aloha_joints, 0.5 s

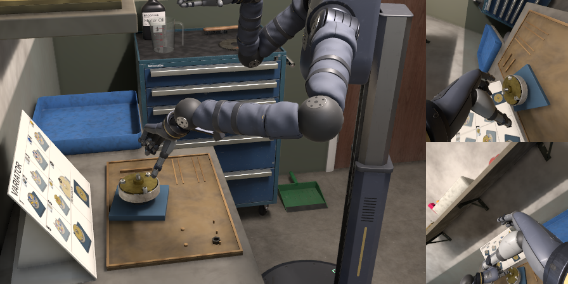R joints 41 13 -36 143 16 -72 106, 426 53 1419, 21 97 -11, 96 -19 19, 96, tips 15 -12 123, 21 106 124, 4 106 125, -13 107 122, -28 104 102. L joints 18 75 -33 107 86 -36 -62, 517 366 1065, 46 18 -87, -36 93 0, 71, tips 15 12 123, 15 -106 124, 6 -44 74, -10 -41 66, -21 -39 60. Torso joints 879. Camera 218 1548 1769, 10 -88 -47, -99 -11 0
[0.319, 1.314, -0.572, 1.861, 1.500, -0.633, -1.087, 0.74, 0.015, 0.012, 0.123, 0.015, -0.106, 0.124, 0.006, -0.044, 0.074, -0.010, -0.041, 0.066, -0.021, -0.039, 0.060, 0.714, 0.228, -0.627, 2.493, 0.283, -1.259, 1.847, 1.00, 0.015, -0.012, 0.123, 0.021, 0.106, 0.124, 0.004, 0.106, 0.125, -0.013, 0.107, 0.122, -0.028, 0.104, 0.102, 0.879]

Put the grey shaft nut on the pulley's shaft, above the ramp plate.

[0.272, 1.362, -0.575, 1.890, 1.468, -0.578, -1.001, 0.49, 0.015, -0.004, 0.123, 0.015, -0.088, 0.122, 0.006, -0.044, 0.074, -0.010, -0.041, 0.066, -0.021, -0.039, 0.060, 0.714, 0.228, -0.627, 2.493, 0.283, -1.259, 1.847, 1.00, 0.015, -0.012, 0.123, 0.021, 0.106, 0.124, 0.004, 0.106, 0.125, -0.013, 0.107, 0.122, -0.028, 0.104, 0.102, 0.879]
